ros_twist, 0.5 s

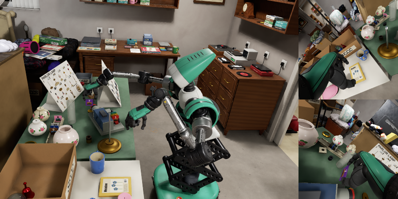R 730 -193 928, 14 4 -99, 99 2 14, 30, tips 15 15 124, 15 75 125, 7 45 63, -10 42 56, -22 42 51. L 474 323 1048, 1 0 -100, -100 -1 -1, 37, tips 15 -11 124, 15 -83 126, 6 -43 74, -10 -40 66, -21 -39 60. Base. Camera 612 1261 1701, -18 -87 -46, -98 16 8

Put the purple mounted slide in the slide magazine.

right_twist: {linear: {x: 0.000, y: 0.001, z: 0.000}, angular: {x: 0.00, y: 0.00, z: 0.00}}
right_gripper: {position: 0.015}
right_thumb: {thumb_x: 0.000, thumb_y: 0.000, thumb_z: 0.000}
right_index: {index_x: 0.000, index_y: 0.000, index_z: 0.000}
right_middle: {middle_x: 0.000, middle_y: 0.000, middle_z: 0.000}
right_ring: {ring_x: 0.000, ring_y: 0.000, ring_z: 0.000}
right_little: {little_x: 0.000, little_y: 0.000, little_z: 0.000}
left_twist: {linear: {x: 0.000, y: 0.000, z: 0.000}, angular: {x: 0.00, y: 0.00, z: 0.00}}
left_gripper: {position: 0.037}
left_thumb: {thumb_x: 0.000, thumb_y: 0.000, thumb_z: 0.000}
left_index: {index_x: 0.000, index_y: 0.000, index_z: 0.000}
left_middle: {middle_x: 0.000, middle_y: 0.000, middle_z: 0.000}
left_ring: {ring_x: 0.000, ring_y: 0.000, ring_z: 0.000}
left_little: {little_x: 0.000, little_y: 0.000, little_z: 0.000}
cmd_vel: {linear: {x: -0.010, y: -0.005}, angular: {z: -0.018}}
